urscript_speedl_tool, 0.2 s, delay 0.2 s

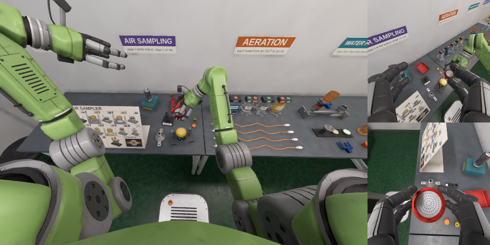R -31 491 417, -61 79 -1, -3 0 100, 40, tips 18 -30 146, 18 26 146, -18 41 147, -18 -42 147. L -235 206 418, 56 57 60, 73 0 -68, 85, tips 18 50 147, 18 -50 147, -18 -50 147, -18 50 147. Base. Camera 801, 0 82 57, 100 0 0

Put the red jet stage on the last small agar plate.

speedl(in_tool([-0.100, 0.005, 0.130, 0.00, 0.00, 0.00]), a=5) # right
rq_move(175) # right
set_thumb([0.000, 0.000, 0.000]) # right
set_index([0.000, 0.000, 0.000]) # right
set_middle([0.000, 0.000, 0.000]) # right
set_ring([0.000, 0.000, 0.000]) # right
speedl(in_tool([0.000, 0.000, 0.000, 0.00, 0.00, 0.00]), a=5) # left
rq_move(83) # left
set_thumb([0.000, 0.000, 0.000]) # left
set_index([0.000, 0.000, 0.000]) # left
set_middle([0.000, 0.000, 0.000]) # left
set_ring([0.000, 0.000, 0.000]) # left
set_base([0.000, 0.000, 0.00])
